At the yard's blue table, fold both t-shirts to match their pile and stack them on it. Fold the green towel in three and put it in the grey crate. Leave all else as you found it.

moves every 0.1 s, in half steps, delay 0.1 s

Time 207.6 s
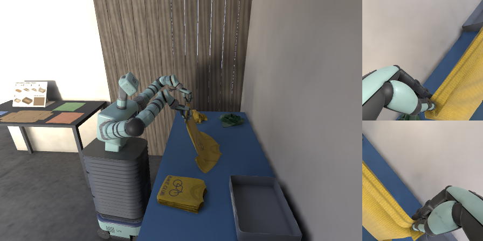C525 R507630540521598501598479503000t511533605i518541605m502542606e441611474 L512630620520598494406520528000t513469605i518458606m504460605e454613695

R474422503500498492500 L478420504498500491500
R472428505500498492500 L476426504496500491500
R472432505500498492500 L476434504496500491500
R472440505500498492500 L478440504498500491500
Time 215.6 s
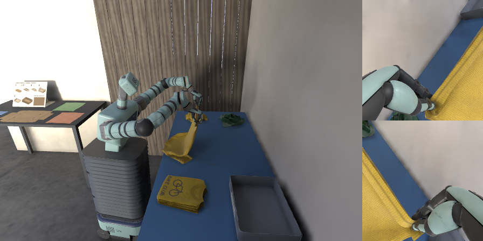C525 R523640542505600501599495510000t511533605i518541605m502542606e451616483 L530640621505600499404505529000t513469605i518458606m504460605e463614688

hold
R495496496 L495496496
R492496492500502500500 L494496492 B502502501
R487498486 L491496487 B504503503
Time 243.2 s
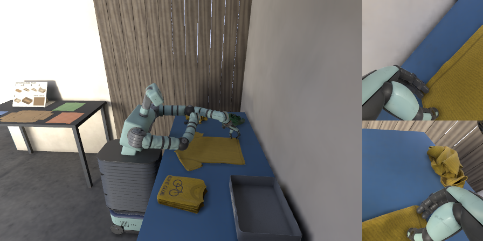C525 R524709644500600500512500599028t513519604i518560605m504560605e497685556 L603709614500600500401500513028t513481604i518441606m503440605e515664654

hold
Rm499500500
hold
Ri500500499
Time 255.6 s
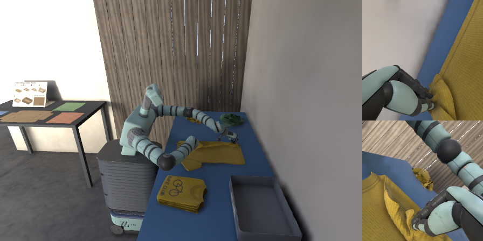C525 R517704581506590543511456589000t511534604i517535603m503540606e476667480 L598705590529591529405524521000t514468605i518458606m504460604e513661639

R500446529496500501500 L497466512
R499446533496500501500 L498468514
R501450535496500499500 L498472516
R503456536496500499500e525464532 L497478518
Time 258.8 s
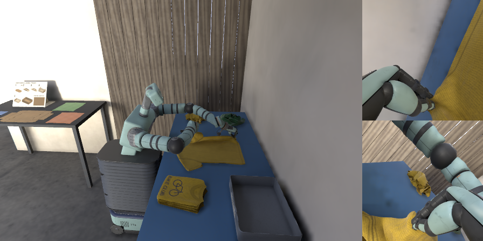C525 R519689600505593537512462592000t511534604i517535603m503540606e489651495 L600702606530589534405523522000t514468605i518458606m504460604e515658652

R493524465506498500500 L494502478509500498500
R493526465506500500500 L492504477509500498500
R493526465509500498500 L494504478509500498500
R492526467509500498500 L493504479509500498500
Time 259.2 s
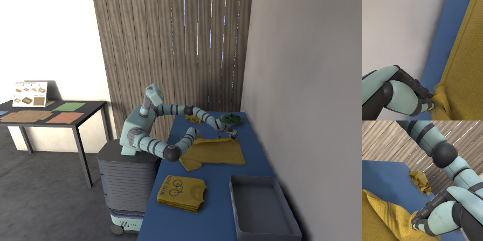C525 R518695592505591542512458590000t511534604i517535603m503540606e483659488 L600703601531587539406523524000t514468605i518458606m504460604e514659646

R494526467506500500500 L493504479509500498500
R494528467506500500500 L495504480506500500500
R494528467506500500500 L495506480506500500500
R494520476504500499500 L494504484507500498500
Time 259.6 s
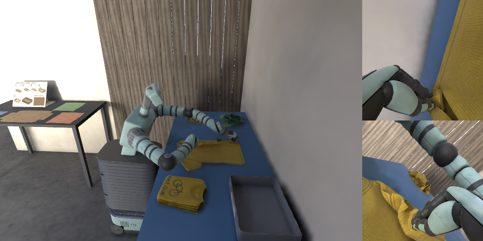C525 R517702584506588548511452587000t511534604i517535603m503540606e477668481 L599705596531584545406522525000t514468605i518458606m504460604e513661638

R496512484504500499500 L494502490504500499500
R498506493 L495498496502500499500
R498500499
L497496503500500500500
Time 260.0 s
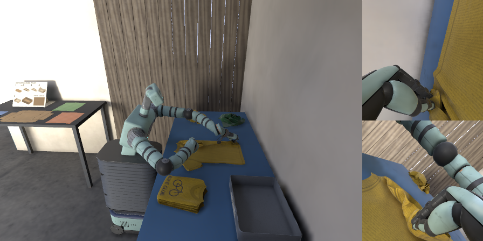C525 R516705580506586550511449586000t511534604i517535603m503540606e473673478 L599706593532582548406522526000t514468605i518458606m504460604e512663633

R497496503
hold
hold
hold
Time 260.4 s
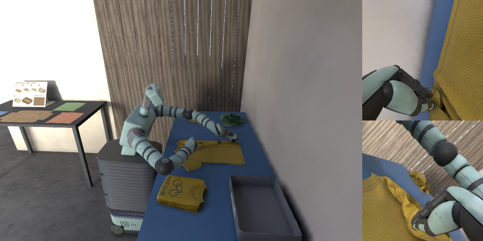C525 R516705581506586550511450586000t511534604i517535603m503540606e473673478 L599706593532582548406521526000t514468605i518458606m504460604e512663633

hold
hold
hold
hold
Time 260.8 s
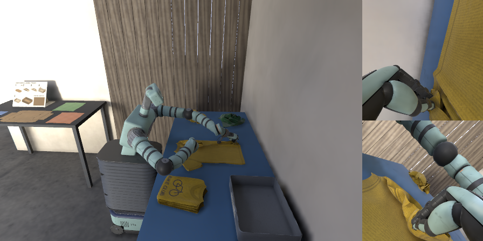C525 R516705581506586550511450586000t511534604i517535603m503540606e473673478 L599706593532582548406521526000t514468605i518458606m504460604e512663633

hold
hold
hold
hold
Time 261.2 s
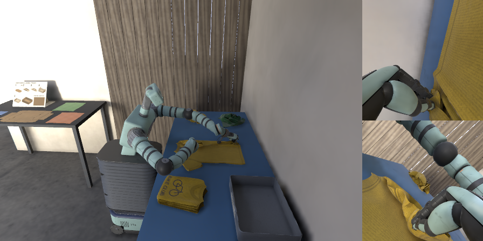C525 R516705581506586550511450586000t511534604i517535603m503540606e473673478 L599706594532582548406521526000t514468605i518458606m504460604e512663633

R498498499 L496498501
R497498497 L495496495
R498498493 L494496490
R496498491 L495496486
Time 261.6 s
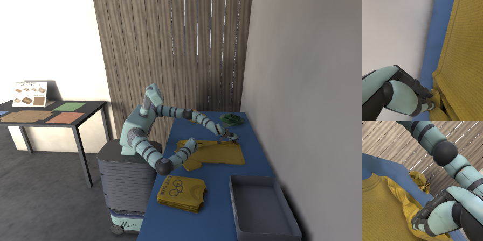C525 R516705580506586550511450586000t511534604i517535603m503540606e472673478 L599706592532582548406521526000t514468605i518458606m504460604e512663632

R497498489 L495496486
R496498491 L493496488
R496498493 L494496492
R497498495 L495496495
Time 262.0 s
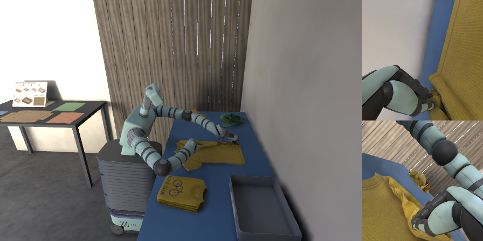C525 R516705577506586550511450586000t511534604i517535603m503540606e470674477 L599706589532582548406521526000t514468605i518458606m504460604e510664628

L496496499
hold
hold
hold
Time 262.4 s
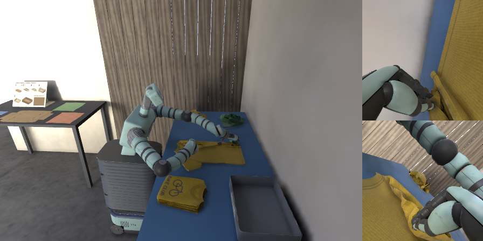C525 R516705577506586550511450586000t511534604i517535603m503540606e470674476 L599705588532582548406521526000t514468605i518458606m504460604e509664625

hold
hold
hold
Rt506530483i498487492m502490493 L498496501t503468483i497521489m500506496
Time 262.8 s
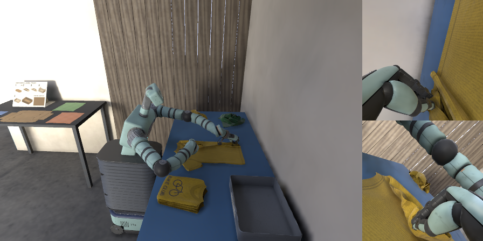C525 R516705577506586550511450586000t511534604i517535603m503540606e470674476 L599705588532582548406521526000t514468605i518458606m504460604e509664625

R498496501t503510495i500504500m501504499 Lt501488494i499501498m499494499
R496496499t502489500i502522503m500514500 L498496501t499509499i499487500m499482501
R497496497t501482501i502522502m501516500 Lt499514500i500483501m500484501
R499494498t501479501i501517501m501516499 L496496501t500518500i499482499m500482501
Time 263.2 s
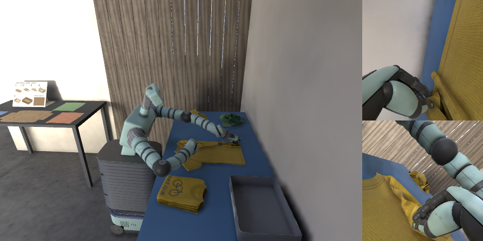C525 R516705576506586550511450586002t512532603i518546605m503548606e470674476 L600705587532582548406521526005t513469604i518452606m503451604e508665623

R499494498t500489500i499510500 Lt500511500i500490499m500491500
R497494495 Lt500504500i500497499m500496500
R495492495t500501500m500501500 L495494505
R497492495498500499500 L495494505498500499500
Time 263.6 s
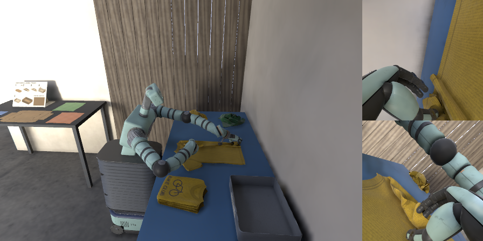C525 R516705575506586550511450586031t513517604i518560605m504561605e469674475 L600705587532582548406521526031t512483604i518439605m503439605e508665621

R498490493493502502500e502478499 L493492504491500502500
R498488493489506503500 L494488507484498506500
R496482491482508504500 L495482509477498508500
R495476486480510505500 L494474509472498511500
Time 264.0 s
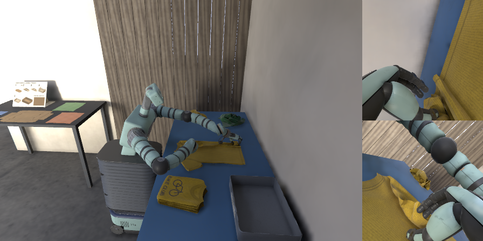C525 R515703573506589544514455588030t512518604i518561605m503561605e468669474 L600704587529587541405521523030t512482604i518439605m503439605e509664624

R496470484478510506500 L491466510472498511500
R496466482478510506500 L491462510472498511500
R495462480478510506500 L493458511470498511500e507476529
R496460478479508507500 L493456511470498511500e505476526
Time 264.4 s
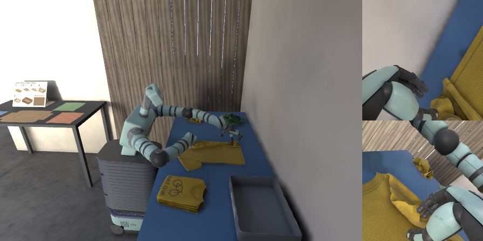C525 R515697568504596529523471593030t512518605i518561605m503561605e467657474 L599698588520596522403517518030t512482604i518439605m503439605e512659632

R496466484484506506500 L493462511477498508500e503486519
R497478489489506503500 L494476509484498506500
R497488495494504500500 L495486505
R498494499
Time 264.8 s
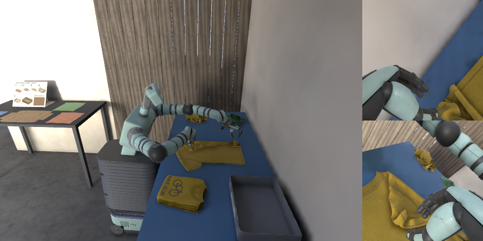C525 R514691564502598518529482594030t512518605i518561605m503561605e466649475 L599691588515599507402514514030t512482604i518439605m503439605e513655638

hold
hold
hold
hold
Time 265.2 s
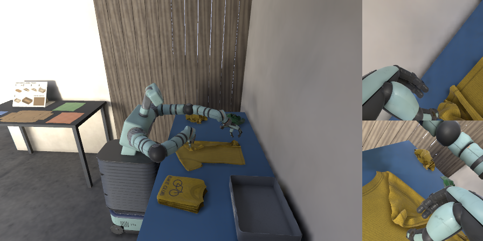C525 R514691564502598518529482594030t512518605i518561605m503561605e466648475 L598691588515599507402513514030t512482604i518439605m503439605e513655639

R497496503
hold
hold
R499496504500498500500
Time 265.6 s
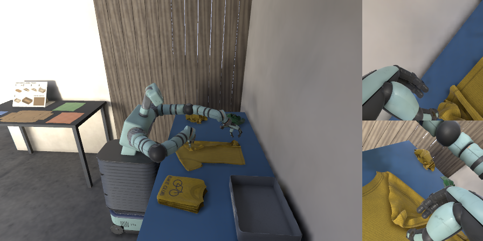C525 R514691564502598518529482594030t512518605i518561605m503561605e466648475 L598691588515599507402513514030t512482604i518439605m503439605e513655639

R498496506 L496498507
R500498506 L497498512 B500500498
R502498509498498499500 L496496515500498500500 B500500495
R501496513 L497496520500496500500 B500500494
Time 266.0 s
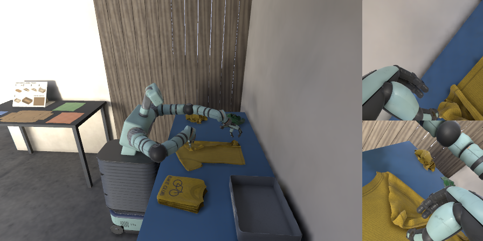C525 R514691564502598518528483594030t512518605i518561605m503561605e466649475 L599691589515599507402514514030t512482604i518439605m503439605e513655639

R500496515500498500500 L496496524 B500500492
R502498517500496500500 L496498530500496500500 B500500490
R503498519500494500500 L497498532500496500500 B500500489
R504496522 L498496537500494500500 B500500488
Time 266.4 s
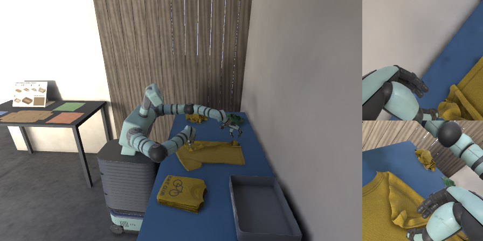C525 R514691564502598517528483594030t512518605i518561605m503561605e466649475 L598691589515599507402514514030t512482604i518439605m503439605e515655641

R504496524500496500500 L497496541500494500500 B500500486
R505498526500494500500 L497496543500494500500 B499500485
R507498529500492500500 L498496547499494502500 B499500483
R507496529500492500500 L498496551498494501500 B500500482
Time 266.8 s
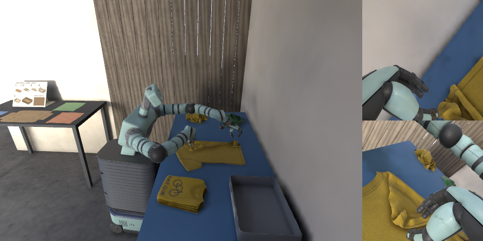C525 R514691564502598517529483594030t512518605i518561605m503561605e466650475 L598691589515599507402514514030t512482604i518439605m503439605e518654644

R506496531501492498500 L500498554500492500500 B500500481
R508498533501492498500e531502523 L501498556500492500500e501496535 B500500480
R507496535500492500500 L498496560500492500500 B500500479
R507496535500492500500 L498494562500490500500 B500500478
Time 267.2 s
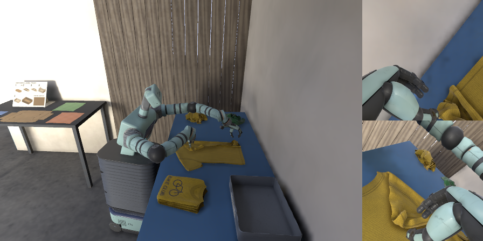C525 R514691564502598517528483594030t512518605i518561605m503561605e465650476 L598691588514599507402513514030t512482604i518439605m503439605e521654647

R509496536500492500500 L500496562500490500500 B499500478
R508498538500492500500 L500498562500492500500 B499500477
R508498538501492498500 L499496564500492500500 B500500477
R508496538501492498500 L499496564500490500500 B500500476
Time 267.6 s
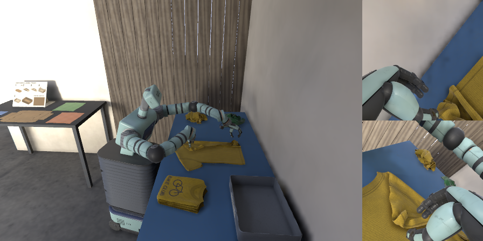C525 R514691564501599517529483594030t512518605i518561605m503561605e463651477 L598691588515599506402514514030t512482604i518439605m503439605e524653649

R510496538500490500500 L501498565502490501500 B500500476
R508498538500490500500 L499496564502490501500 B500500476
R508498538501492498500 L499496566500490500500e493494540 B500500476
R509496536501492498500 L499496564500490500500 B499500477
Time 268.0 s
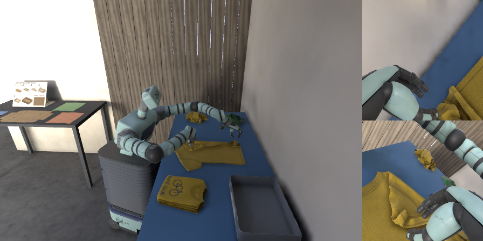C525 R514691564502598517529483594030t512518605i518561605m503561605e461652479 L598691588515599507402514514030t512482604i518439605m503439605e526653651

R509496536500492500500 L500496562499492502500 B499500477
R507498535500492500500 L500498562499492502500 B500500477
R507498535500492500500 L500496560500492500500 B500500478
R508498533500492500500e526502528 L501496556500492500500 B500500479
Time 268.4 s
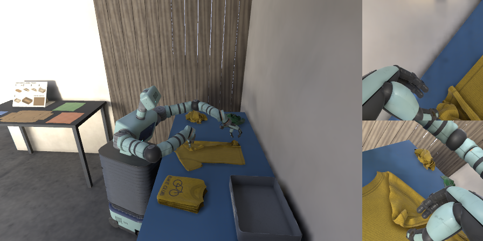C525 R514691563502599517530483594030t512518605i518561605m503561605e458653480 L598691588514599506402513515030t512482604i518439605m503439605e528651652

R508496531501492498500e524502527 L500496554502492501500 B500500480
R506496531501492498500 L498496551502492501500 B500500480
R505496528500492500500 L499496548500492500500 B499500481
R505498526500494500500 L498496545500492500500 B499500483
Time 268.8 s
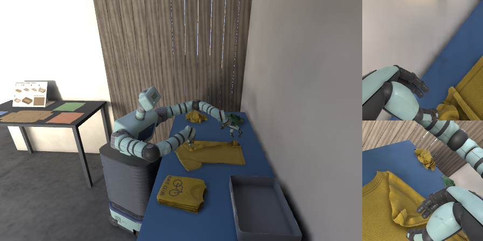C525 R514691563502599517529483594030t512518605i518561605m503561605e456653483 L598691587514599507402513515030t512482604i518439605m503439605e529651652

R504496524501494498500 L499496543500494500500 B500500484
R504496522501494498500 L500496539500494500500 B500500485
R505498518500496500500 L501496534 B500500487
R504498518500496500500 L498496529500496500500 B500500489
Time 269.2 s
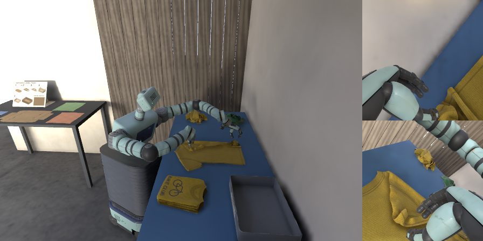C525 R514691563502599517529483594030t512518605i518561605m503561605e454654484 L598691587514599506402513515030t512482604i518439605m503439605e530650652

R500496516 L497496526500496500500 B500500490
R501496513500498500500 L498496522500496500500 B500500491
R500496508500496500500 L497494518 B500500493
R498498506 L499496512502498501500 B500500495
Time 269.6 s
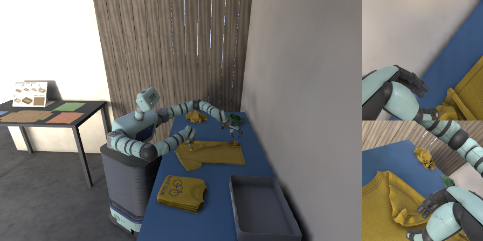C525 R514691563502599517530483594030t512518605i518561605m503561605e453655486 L598691586514599506402513515030t512482604i518439605m503439605e530650652

R499498504 L498496508
L497496503 B500500499
R498496501
hold
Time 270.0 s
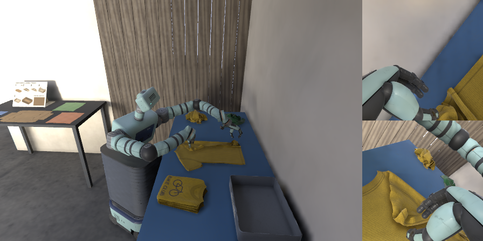C525 R514691563502599517530483594030t512518605i518561605m503561605e453655486 L598691586514599507402513515030t512482604i518439605m503439605e530649652

hold
R499498504500506500500t500499500i500501500m500501500 L498498501500508500500
R500500508498512501500t500497500i500502500m500503500 L497500503502516501500
R501502513498518501500 L499500504501524502500
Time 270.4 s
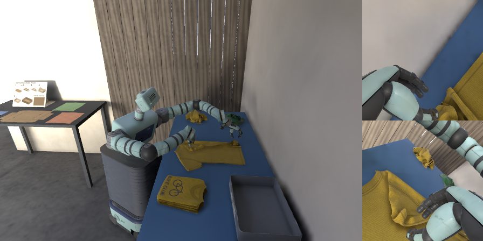C525 R514691563502599517533484593031t512518604i518561605m503561605e453655486 L598692587514599507403513519030t512482604i518439605m503439605e530650653

R502502515498522501500 L499500504501532502500
R502504515498524501500i500501500 L498502506501534502500
R504504518498524501500 L500504506501532502500
R504504518497524503500 L498504506501532504500
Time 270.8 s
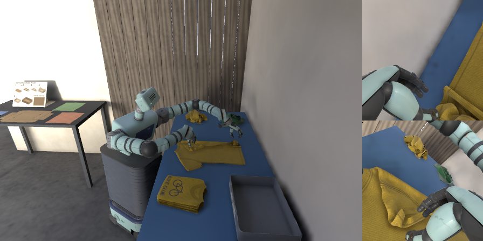C525 R515692566503599514546486588035t512515604i518563605m503563605e453650487 L599693587514599505408511539030t512482604i518439605m503439605e529650656

R504504518495524503500 L498502506501534504500
R504502518496524501500 L500502506501534502500
R502502517498524501500 L499502504501534502500
R502504515498524501500e508460533 L499504504501534502500
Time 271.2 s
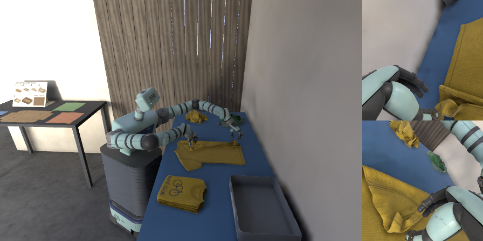C525 R517694571503599511564490576035t512515604i518563605m503563605e454642492 L599694589512599503423507563030t512482604i518439605m503439605e528652659

R504504516496524501500e507462535 L499502504501532502500
R504504518496524501500e508468538 L498504506501532502500
R504502518497524503500e508468539 L498502506503534503500
R502504515497524503500e508474539 L500504506503534503500
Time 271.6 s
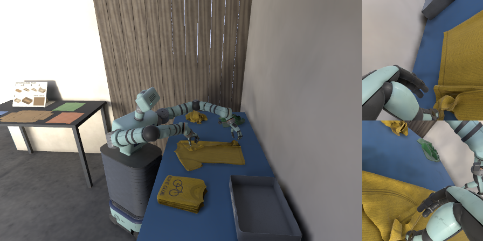C525 R518696574503600508575492565035t512515604i518563605m503563605e455633499 L600696590510599501438506579030t512482604i518439605m503439605e528654659

R502502515496526501500 L501502504501534502500
R502504517496526501500 L499504504502534501500
R504504518498524501500 L498504506502532501500
R506504516498524501500 L498502506501532502500
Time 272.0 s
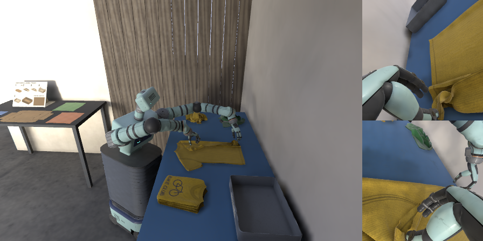C525 R520697578502600504588496548035t512515604i518563605m503563605e457626509 L600697591509600500464503593030t512482604i518439605m503439605e530657656

R504504516497524503500 L499502504503534503500
R502504517495524503500 L499504504503534503500
R502502517496524501500 L499504504503532503500
R501502513498518501500 L497500503501524502500
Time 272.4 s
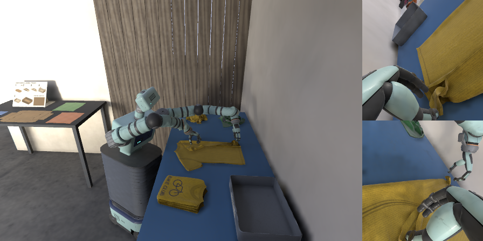C525 R521699581501600501595499531035t512515604i518563605m503563605e458623519 L601699592506600500489501599030t512482604i518439605m503439605e532660649

R500500508498512499500 L497498503502516501500
R499498504500506500500
R498498501500502500500 L496496501500502500500
hold
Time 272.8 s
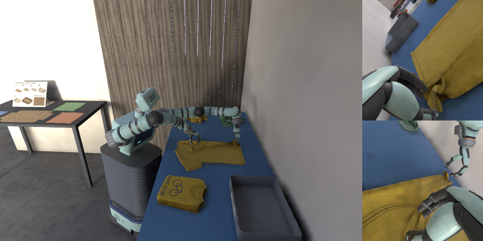C525 R522700583500600500597500523035t512515604i518563605m503563605e458622524 L601700593505600500499500600030t512482604i518439605m503439605e534661643

hold
L494496498
hold
R495496496
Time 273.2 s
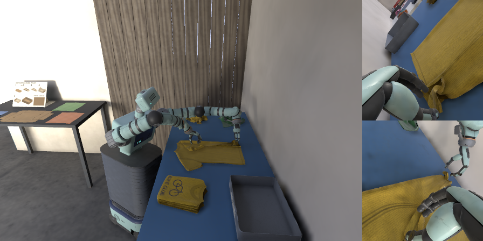C525 R522700583500600500597500523035t512515604i518563605m503563605e458622524 L601700593505600500500500600030t512482604i518439605m503439605e534661643

hold
R495496496
hold
hold
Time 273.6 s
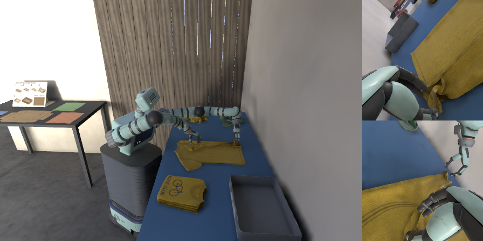C525 R522700583500600500597500523035t512515604i518563605m503563605e458622524 L601700593505600500499500600030t512482604i518439605m503439605e534661643

hold
Re507516489
Re515536475
Re519552462
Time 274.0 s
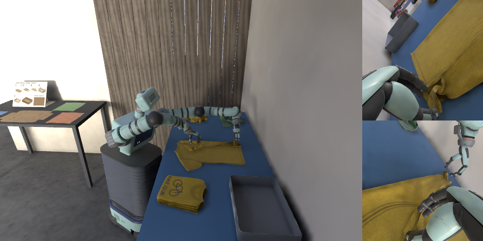C525 R522699583500600500597500523035t512515604i518563605m503563605e458623523 L601700593505600500499500600030t512482604i518439605m503439605e534661643

R498500499e522558466
R498502499e514544479 L496498499
R496508501e511532491 L496504501
R498514501 L493508502
